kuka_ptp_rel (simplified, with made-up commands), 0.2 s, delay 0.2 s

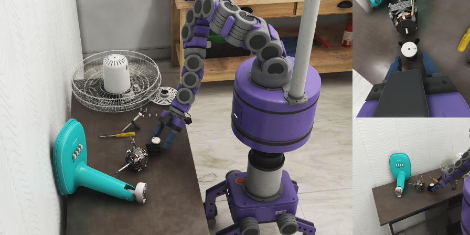R joints 7 23 34 34 -52 -10 -67, 485 59 38, 55 46 -70, 64 -77 0, 56. Torso joints 128. Base. Camera 625 1702 1500, -10 -77 -63, -99 12 0

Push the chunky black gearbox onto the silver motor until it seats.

PTP_REL {A1 -2.45, A2 0.22, A3 -0.92, A4 -0.61, A5 -2.13, A6 -0.56, A7 5.75}
SET_torso({t1 -1.0})
